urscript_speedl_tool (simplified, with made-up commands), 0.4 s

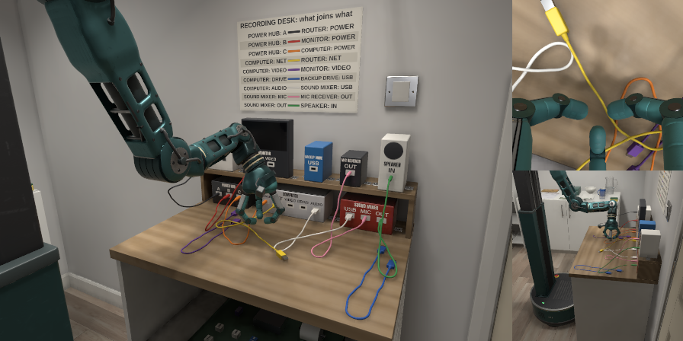R 2 376 849, 0 100 0, -88 0 47, 25, tips 0 -21 137, 18 10 137, -18 10 137. Base. Camera 430, -1 26 97, 100 2 0

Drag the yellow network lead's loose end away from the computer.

speedl(in_tool([0.005, -0.009, 0.016, 0.01, 0.01, -0.01]), a=5)
rq_move(212)
set_thumb([0.000, 0.000, 0.000])
set_index([0.000, 0.000, 0.000])
set_middle([0.000, 0.000, 0.000])
set_base([0.000, 0.000, 0.000])
